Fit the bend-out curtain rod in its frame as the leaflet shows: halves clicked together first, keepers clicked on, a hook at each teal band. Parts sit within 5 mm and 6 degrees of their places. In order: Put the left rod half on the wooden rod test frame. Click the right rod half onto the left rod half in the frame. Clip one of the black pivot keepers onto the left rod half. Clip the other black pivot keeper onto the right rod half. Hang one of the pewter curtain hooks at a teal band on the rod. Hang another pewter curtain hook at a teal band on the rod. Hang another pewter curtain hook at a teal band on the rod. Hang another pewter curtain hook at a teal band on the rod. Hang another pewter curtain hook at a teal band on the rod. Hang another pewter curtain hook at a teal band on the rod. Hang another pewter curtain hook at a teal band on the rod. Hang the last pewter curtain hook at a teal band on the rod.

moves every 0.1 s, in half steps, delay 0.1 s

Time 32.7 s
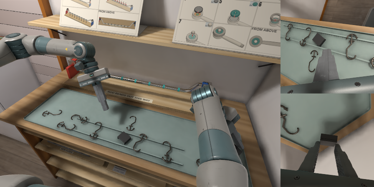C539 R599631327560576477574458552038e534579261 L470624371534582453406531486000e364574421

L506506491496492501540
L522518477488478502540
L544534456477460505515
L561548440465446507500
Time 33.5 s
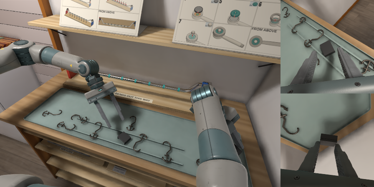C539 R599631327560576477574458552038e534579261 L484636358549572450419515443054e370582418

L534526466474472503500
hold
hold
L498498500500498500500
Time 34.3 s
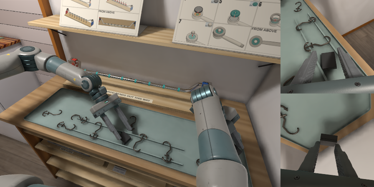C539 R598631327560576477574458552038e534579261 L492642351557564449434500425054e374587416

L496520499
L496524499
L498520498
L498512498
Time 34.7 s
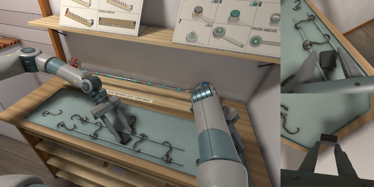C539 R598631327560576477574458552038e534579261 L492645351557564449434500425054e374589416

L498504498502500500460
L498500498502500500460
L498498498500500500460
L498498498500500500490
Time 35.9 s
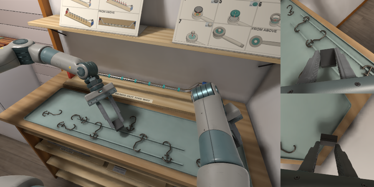C539 R598629334561579490579441513038e534580259 L482633360549573452418519446038e368579419

R496482548573552499500 L402438580551572489500
R494482548572552503500 L402444580549574492500
R493482546573550507500 L402448580545576492500
R493482546574550511500 L403454582543576493500
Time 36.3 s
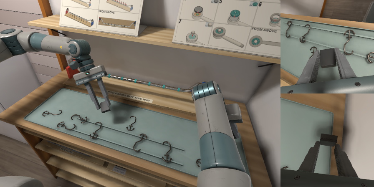C539 R597626343561579506574446461038e533581257 L465622375535585460407535494038e359569423

R495482546572552513500 L402460580542578493500
R493482546571552518500 L402464580542578495500
R493482546570550520500e498502498 L402468580542580497500
R493482546570550522500e499500496 L404472580540580498500
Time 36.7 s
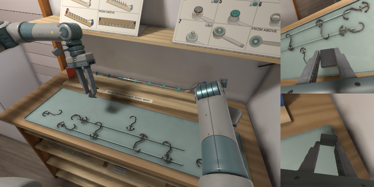C539 R597624351559578522558479421038e533582256 L448614390522593470418534546038e350563425

R495480546571550526500 L406476579538580498500
R494482548570548530500 L408480579537580500500
R494482548569546535500 L410484576535580503500
R494482548567546537500 L411486574536580505500
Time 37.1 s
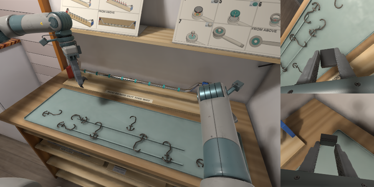C539 R596621359556575535534518408038e533582254 L433610402513598483448521582038e340559426

R495482546566546539500 L413490574536578507500
R493482546564544544500 L417490573536578507500
R493480546565542546500 L421494572537578509500
R493482546563540548500 L423496569537578511500
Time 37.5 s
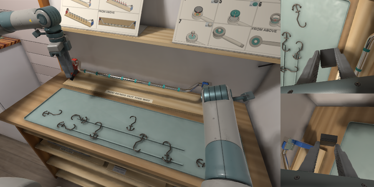C539 R596618369551569552494563423038e533584254 L416608418506600503500497600038e329557427

R493482546562540550500 L427498569540578514500
R494482548561538555500e503506514 L431500568540576516500
R494482548559536557500e504502518 L436502565543576518500
R495480546558534559500e502506518 L439502562543574520500e434502496
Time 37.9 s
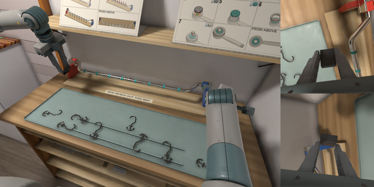C539 R595616378545561565455578457038e533586255 L403608430506597525547476585038e317557428

R493482546554532562500 L445502561546572523500e431500494
R493482544552530565500 L451502559548568525500
R493482546553528566500 L457504556550566526500
R493482546551526567500 L464504553551562528500
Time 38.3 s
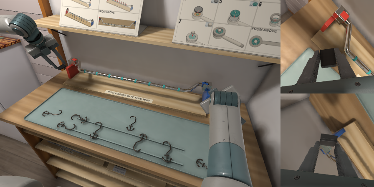C539 R594613386537553577421562496038e533587258 L393609442510587548582466546038e304557427

R496482548547524570500 L470504549554560532500
R496484550545520566500 L481502547558556533500
R499490551539516559500 L489500545560552534500
R505500552527510539500 L499500543560544532500
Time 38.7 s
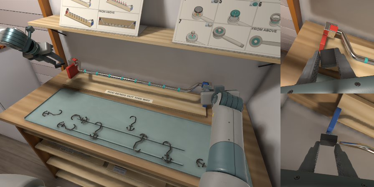C539 R594611395529542586405520522038e534590263 L388610451517570569597476501038e294560425

R508510549514504519500 L507502543555534529500
R505510536 L512510547539520518500e505514505
L514514546522510508500e507512505
L507510533e505510503
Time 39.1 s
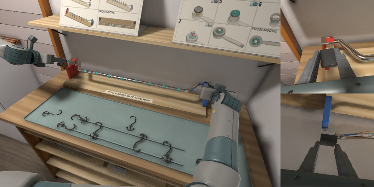C539 R595612404525536590404499527038e534594271 L389611460524548584596498474038e293563426

Le502508502
L497498503500500500500
hold
hold
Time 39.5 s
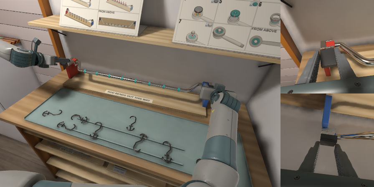C539 R595612405525536590404500527038e534594271 L390612464525545586596500472038e293564426

hold
hold
R497494497
L499498496
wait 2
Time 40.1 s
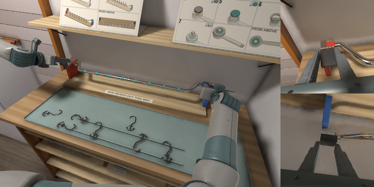C539 R595612404525536590404500527038e534594271 L390612464525545586596500472038e293564426

R498496498
hold
hold
R502496518 L502500520
R508496539502502500500 L508500539
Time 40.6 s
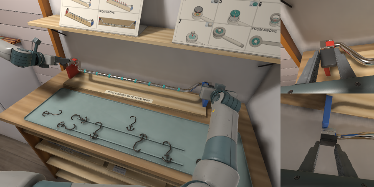C539 R596612404525536590404500527038e534594271 L391612464525545586596500472038e293564426

R512498557 L512502557
R513498563 L515502560
R514496558 L514502558
R511496551 L513500550
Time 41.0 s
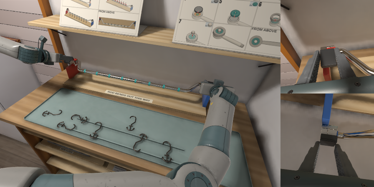C539 R598612414526536590404500528038e533596281 L393613474525545586596500472038e294565426

R508498537498502498500 L508500537498500500500
R505496523494500501500 L505500523492500502500
R503498514484500503500 L501500514484500503500
R500502508477500507500 L500502508478500505500
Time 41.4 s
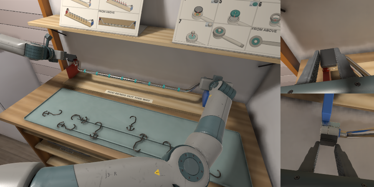C539 R600612421526538589404500528038e532595292 L395614481524548584596500472038e295565427

R498502509473500508500 L499504506473500508500
R497504507475500507500 L499508504473500508500
R497508505480500504500 L498510502481500506500
R496512501 L498514498490500502500
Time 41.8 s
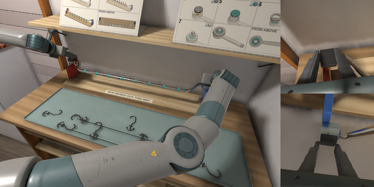C539 R601614422524553581404500528038e530589302 L396615482522562575596500472038e296562426

R496510499 L498512498
hold
hold
hold
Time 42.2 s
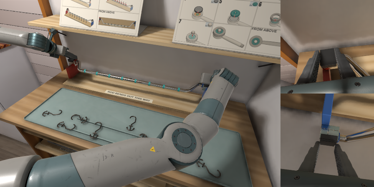C539 R601615422523555580404500528038e529588304 L396616482521564574596500472038e297562426

L498502498
L498498500500500500515
hold
hold
L498498498
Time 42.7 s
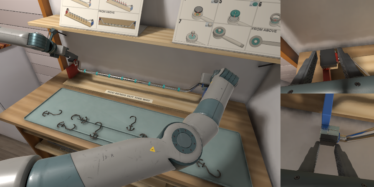C539 R601615422523555580404500528038e529588304 L396616482521564574596500472053e297562426

hold
R498508500498500500500 L498496498
R498516500496500501500
R498526500494500501500
R498536500492500502500 L500498500500500500460
R498540500490500502500 L500500500500500500460
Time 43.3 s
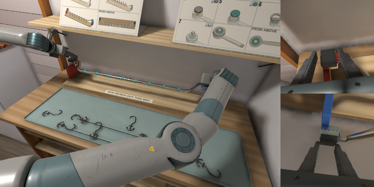C539 R601615422523555580404500528038e529588305 L395615482521563574596500472053e297562426

R498542500 L502500500500500500460
R500542502 L500502502500500500490
R501540506 L500502502500500500490
R501540504 L500502502500500500490
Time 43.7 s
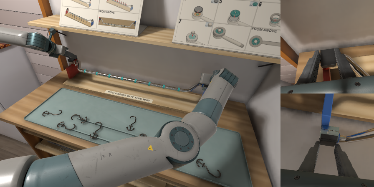C539 R601616422524555580404501528038e529588306 L396615481522563574596499472038e297562427

R498540502
hold
R500538502 L500504502498498502500
R500526500494500501500 L501514504497498503500
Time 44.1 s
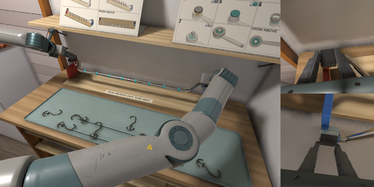C539 R601616422524555580404501528038e528588306 L395615481523563574596499472038e297562427

R498512500498500500500 L501524504495498503500
R498502498500500500500 L499536504495500503500
R498492498502500500500 L499546504492500502500
R496490501 L497550505490500502500
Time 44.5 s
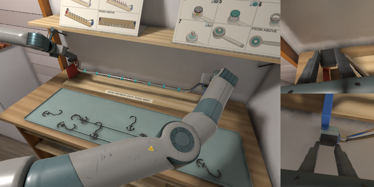C539 R601616422524555580404500528038e529588305 L396615482521563574596500473038e297562427

L497548505
L497544507
L498544509
hold
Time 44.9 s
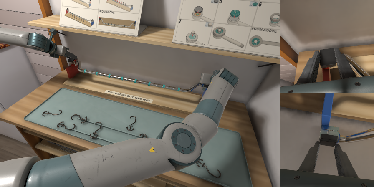C539 R601616422524555580404500528038e529588305 L396616482521564574596500473039e297563427

L495544507
L497544507
L497542507
L499528504496500501500
L498514502498500500500
L498502502500500500500e502494500
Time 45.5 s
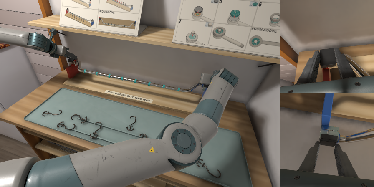C539 R601616422524555580404500528038e529588305 L396616482521564574596500473039e297563427

L498492500502500500500e504490499
L498490500
hold
hold
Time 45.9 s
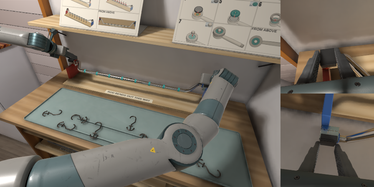C539 R601616422524555580404500528038e529588303 L396616482521564574596500473039e297561426

hold
R498492498502500500515 L498492498502500500515
R498494498 L498494498
hold
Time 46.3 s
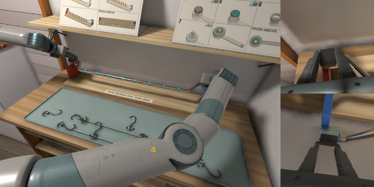C539 R601616422524555580404500528040e529588303 L396616482521564574596500472050e297561426

R495500495 L497506495
R489494476 L492500481
R479486451498498498500 L486490462
R455480432491486496500 L483476446
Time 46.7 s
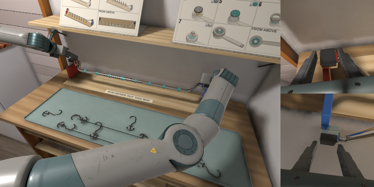C539 R600615421524555580404500528053e530588302 L396616481521564574596500473054e297561426

R422478431484472493500e517484425 L482466443
R387486440476452491500e510476441 L486460462
R360494448468436486500e507476466 L490458484
R345504453466424483500 L495470497
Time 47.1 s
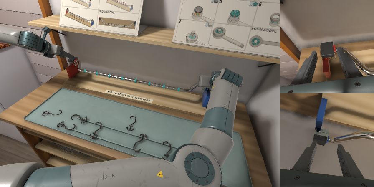C539 R589612409515561578401506514053e533586286 L393610472521563574596500472054e294558425

R341508454468420482500
R341512452472418481500
R340514450476418483500
R341518452478416484500
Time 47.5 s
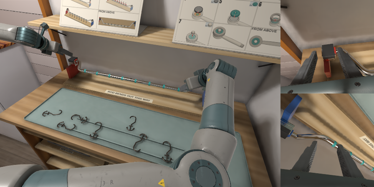C539 R562614401489575565407516466053e534583282 L393607472521564574596500473054e294556424

R341522452480416484500
R341526454483414485500
R343528453485414487500
R345528453486412491500
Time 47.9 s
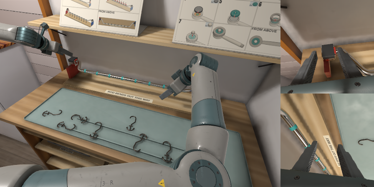C539 R538617393472583548432518428053e534583282 L393607472521564574596500473054e294556424

R347530453486412493500
R345532453487412495500
R349534454487414495500
R352534456485416497500
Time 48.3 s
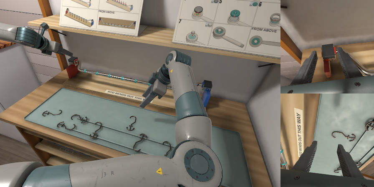C539 R508624384458589518486513402053e533585289 L393607472521564574596500473054e294556424

R363534460484420499500e477506593
R387528467484434501500e475504587
R417518475486450501500e476508572
R452510484490472500500e485510544
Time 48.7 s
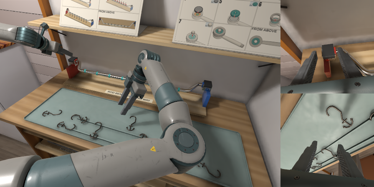C539 R483630377458590488534504406053e529586303 L393607472521564574596500473054e294556424

hold
hold
R500496498
hold
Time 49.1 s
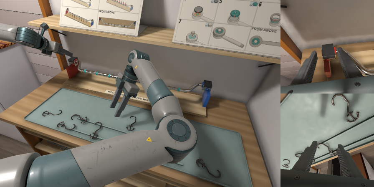C539 R477632375460589479546500411053e528587308 L393607472521564574596500473054e294556424

hold
hold
R500500498
R500502498
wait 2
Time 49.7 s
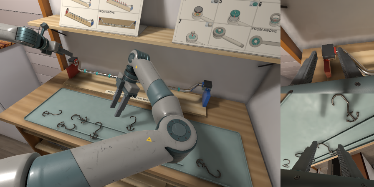C539 R478632375460589479545500411053e528587308 L393607472521564574596500473054e294556424

hold
hold
B498495501
B495487503
B492477506
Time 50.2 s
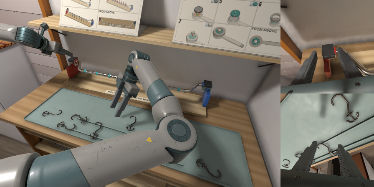C539 R478632375460589479545499411053e528587308 L393607472521564574596500473054e294556424

B490467509
R505498495 B487459511
B484452512
B482446514
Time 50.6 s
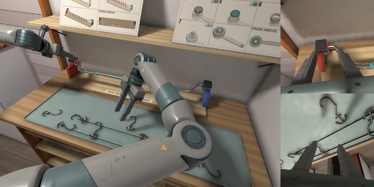C539 R485632368461589478548499412053e538587302 L398607463519564575597500475054e300556412

B481441515
B480438516
B479436517
B479435517
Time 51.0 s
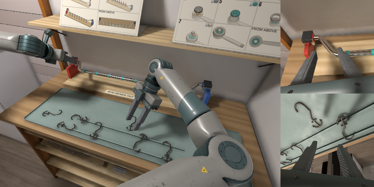C539 R501632355462589476552500414053e556587292 L409607446516564575598500479054e314556391

B480436517
B481438516
B481442515
B482447514
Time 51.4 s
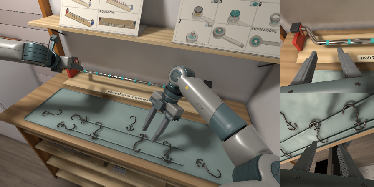C539 R519632342463589475556500417053e576587282 L422607427512564576599500484054e330556368

B485453512
B487461510
B490469508
B493478506
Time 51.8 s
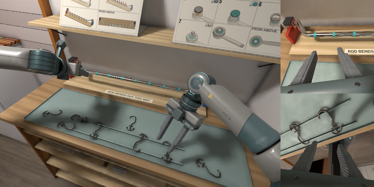C539 R532632332464589473559500419053e592587275 L433606414509564577599500488054e342556352

B496487504
hold
hold
hold
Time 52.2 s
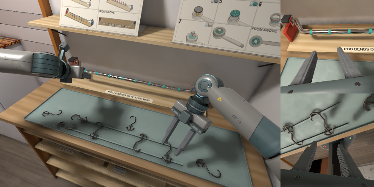C539 R536632330464589473560500420053e597587273 L436607410508564577599500490054e346556347

hold
hold
hold
hold
